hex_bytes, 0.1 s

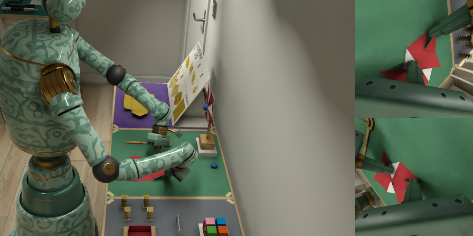R 46 1140 1352, -26 86 43, 77 46 -44, 0. L -4 1145 1435, -7 85 -53, -53 -48 -70, 0. Base. Camera 1162, 4 54 84, 100 -8 0

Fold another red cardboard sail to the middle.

800783806800800800FFE800800800800800800FFF800800800
